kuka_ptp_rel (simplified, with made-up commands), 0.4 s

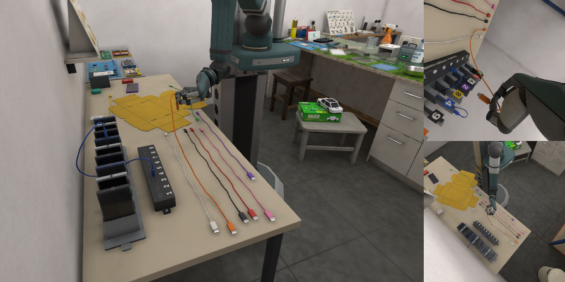R joints 50 42 132 -77 -84, 394 -448 236, 4 -98 -17, 100 4 1, 0, tips 17 39 107, 19 52 109, 6 45 62. Torso joints 685. Base. Camera 1183 -586 556, -81 27 -51, 32 95 0

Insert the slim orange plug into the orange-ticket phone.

PTP_REL {A1 -0.15, A2 0.13, A3 -0.23, A4 0.16, A5 -0.05}
SET_base({forward -92.1, left 3.4, turn_left -4.61})
